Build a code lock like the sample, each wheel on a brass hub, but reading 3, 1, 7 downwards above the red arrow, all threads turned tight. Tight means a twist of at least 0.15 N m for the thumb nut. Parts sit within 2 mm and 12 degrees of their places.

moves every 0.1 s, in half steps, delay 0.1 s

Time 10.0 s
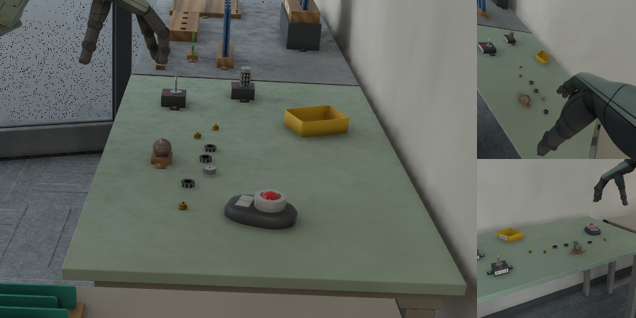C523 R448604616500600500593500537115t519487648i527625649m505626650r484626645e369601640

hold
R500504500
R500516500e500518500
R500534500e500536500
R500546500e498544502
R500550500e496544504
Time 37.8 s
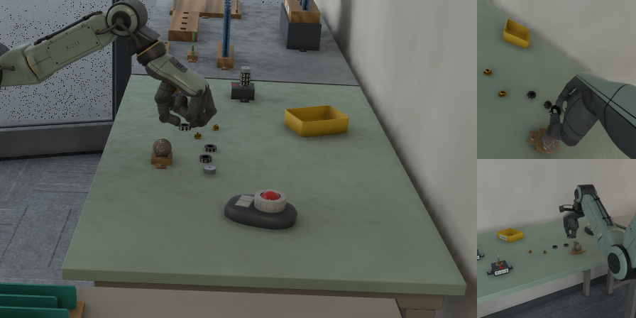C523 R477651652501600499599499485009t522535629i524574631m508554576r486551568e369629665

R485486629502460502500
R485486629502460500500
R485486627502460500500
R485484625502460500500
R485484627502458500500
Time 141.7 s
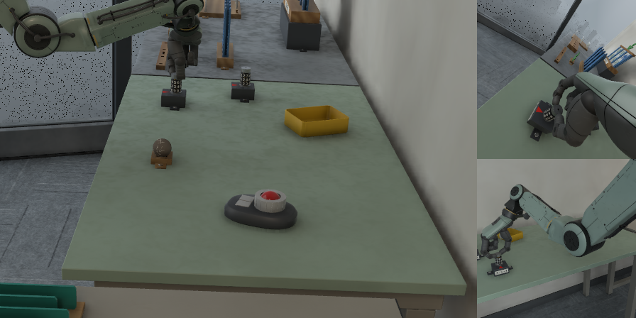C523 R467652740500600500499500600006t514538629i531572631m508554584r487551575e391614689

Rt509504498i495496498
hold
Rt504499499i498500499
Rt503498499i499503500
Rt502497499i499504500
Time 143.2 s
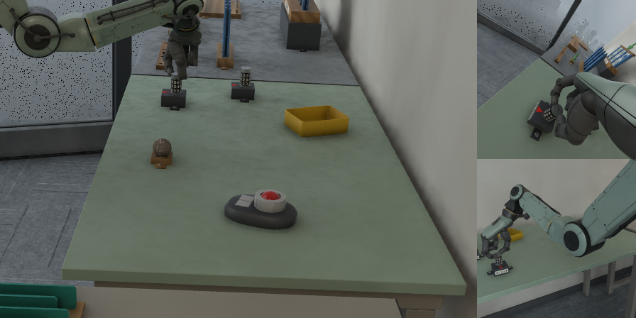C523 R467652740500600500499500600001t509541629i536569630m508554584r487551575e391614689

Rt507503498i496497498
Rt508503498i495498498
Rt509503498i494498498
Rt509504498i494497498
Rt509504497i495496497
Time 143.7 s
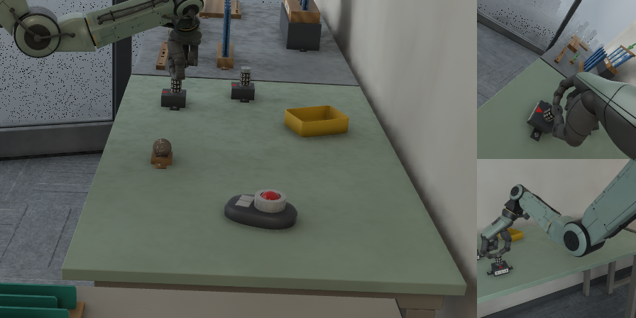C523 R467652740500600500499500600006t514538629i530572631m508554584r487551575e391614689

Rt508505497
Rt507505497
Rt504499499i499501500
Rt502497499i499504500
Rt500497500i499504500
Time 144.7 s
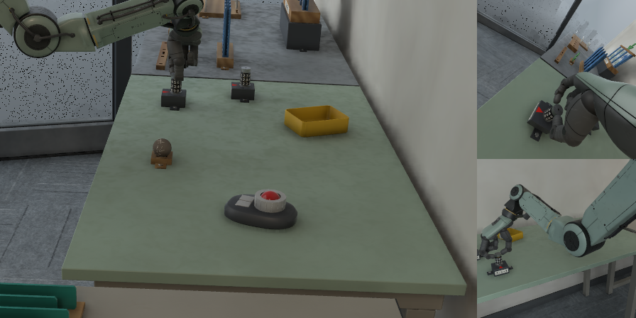C523 R467652740500600500499500600012t513534629i534576631m508554584r487551575e391614689

Rt502507499i498493498
Rt505507498i496493498
R500500500t506505499
Ri497497499
Rt506503499i496497499
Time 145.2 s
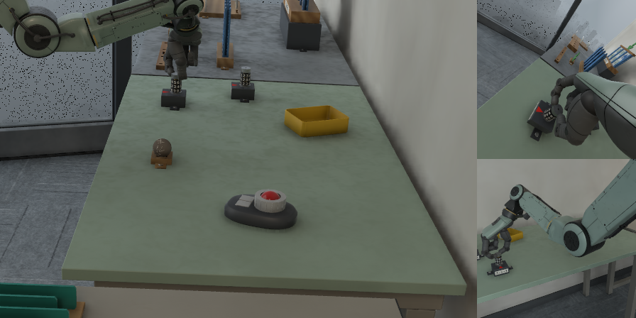C523 R467652740500600500499500600002t509541629i536569630m508554584r487551575e391614689

Rt507503498i495498498
Rt509503498i495498498
Rt509503498i494498498
Rt509504498i494497498
Rt509504498i495496498
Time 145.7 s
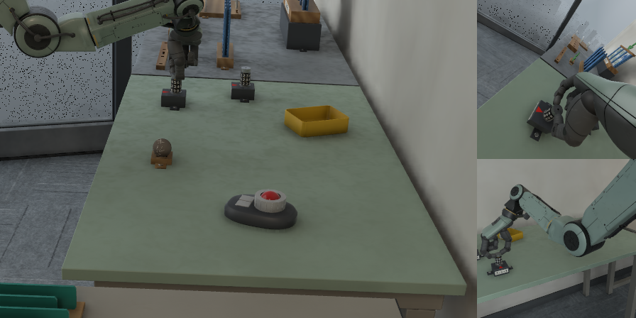C523 R467652740500600500499500600007t516537629i529573631m508554584r487551575e391614689

hold
Rt504499499i499500500
Rt502498499i499503500
Rt502497499i500504500
Rt498498499i502503499
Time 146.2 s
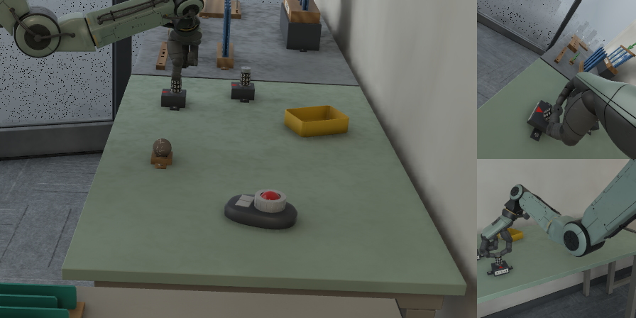C523 R467652740500600500499500600011t523535629i524576631m508554584r487551575e391614689

Rt491500500i508500500
Rt485502500i512497500
Rt486504500i512495500
Rt493505500i506494500
Rt500507500i500493499
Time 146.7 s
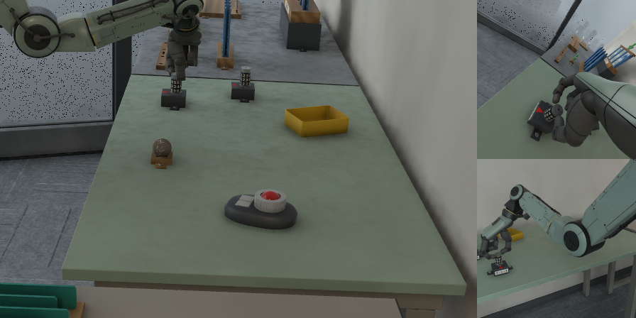C523 R467652740500600500499500600010t510535628i536575631m508554584r487551575e391614689

Rt504508499i496492498
Rt505507499i496493498
Rt505504499i496496499
Rt506503498i496497498
Rt507503498i495498498
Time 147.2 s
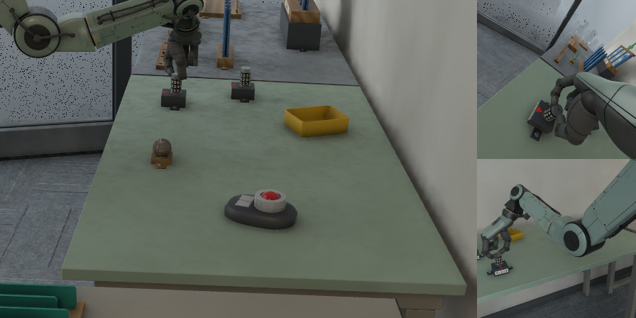C523 R467652740500600500499500600002t510540629i535569631m508554584r487551575e391614689

Rt508503498i495498497
Rt509503498i495498498
Rt509504498i494497498
Rt509504498i495496498
Rt508505498i496495498
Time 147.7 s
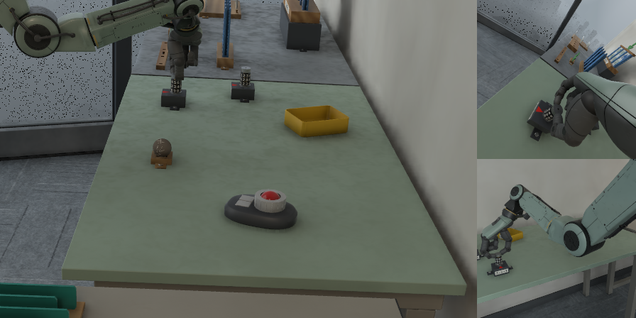C523 R467652740500600500499500600008t518537629i527574631m508554584r487551575e391614689

Rt506505497
Rt503499499i499502500
Rt502497499i500505500
Rt499498499
Rt493499500i505502500
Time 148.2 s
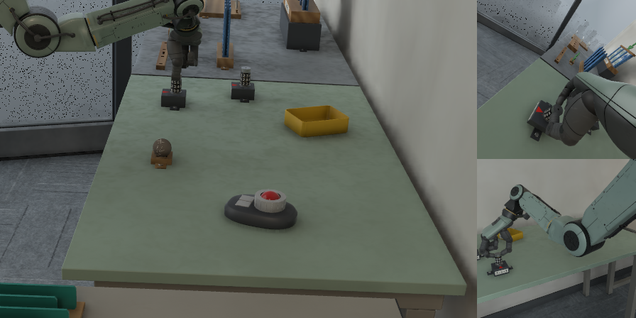C523 R467652740500600500499500600012t524534629i524577631m508554584r487551575e391614689

Rt487501500i511498499
Rt485503500i513494499
Rt490505500i509494500
Rt497506500i502494500
Rt503507499i497493498
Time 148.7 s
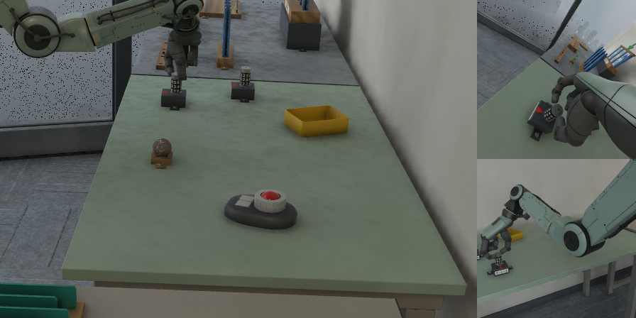C523 R467652740500600500499500600008t508536628i538574631m508554584r487551575e391614689

Rt505508499i495492498
Rt506505499i497495498
Ri497497499
Rt507503498i496497498
Rt508503498i495498498
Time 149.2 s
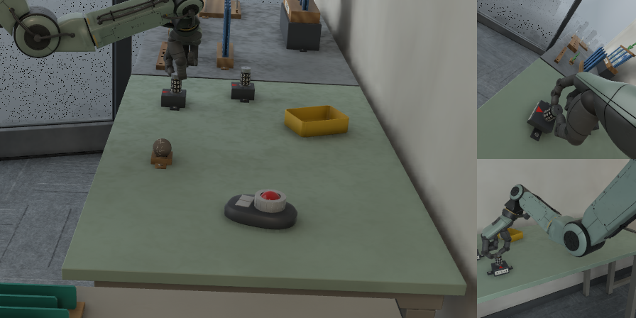C523 R467652740500600500499500600002t510540629i535569630m508554584r487551575e391614689

Rt509503498i494498498
Rt509503498i494497498
Rt509504498i494497498
Rt509504498
Rt507505497i498495498
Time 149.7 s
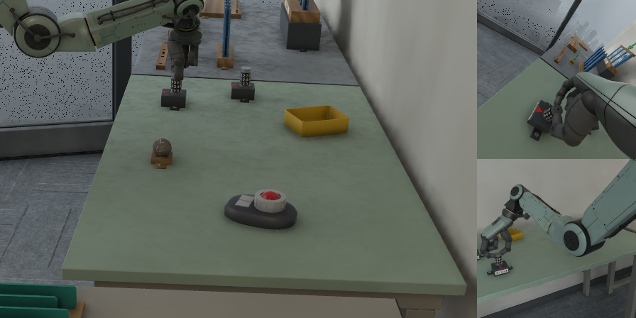C523 R467652740500600500499500600008t518537630i527574631m508554584r487551575e391614689

Rt504499499i499501500
Rt502498499i499504500
Rt501497499i499504499
Rt496498500i503502500
Rt490500500i509499500
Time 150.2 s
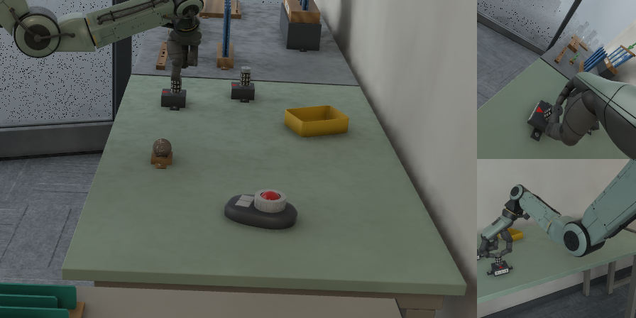C523 R467652740500600500499500600013t524533628i523578631m508554584r487551575e391614689

Rt485503500i513496500
Rt487505500i511495500
Rt494505500i505494499
Rt501507500i499493499
Rt505508499i496492498
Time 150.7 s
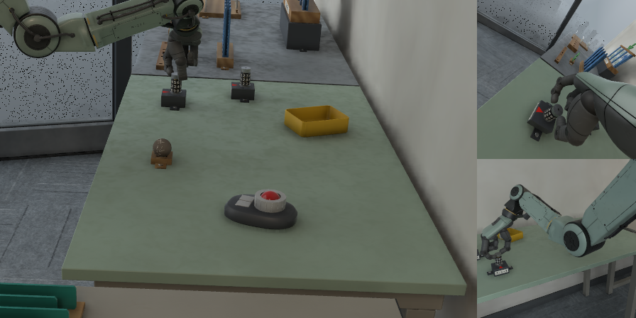C523 R467652740500600500499500600007t507537629i538573631m508554584r487551575e391614689

Rt506506499i496494498
hold
Rt506503498i496497498
Rt507503498i495498498
Rt508502498i494498498
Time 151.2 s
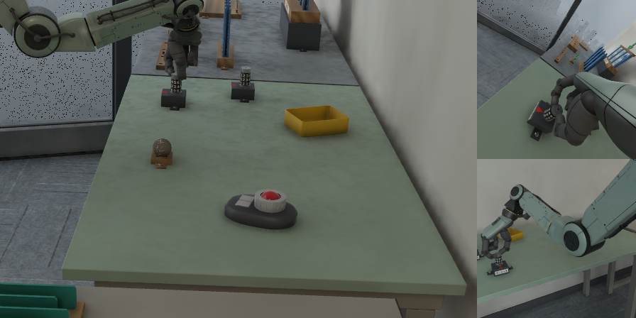C523 R467652740500600500499500600003t511540629i535569630m508554584r487551575e391614689

Rt509503498i494498498
Rt509504498i494497498
Rt509504498i495496498
Rt508505497
Rt504499499i498500500
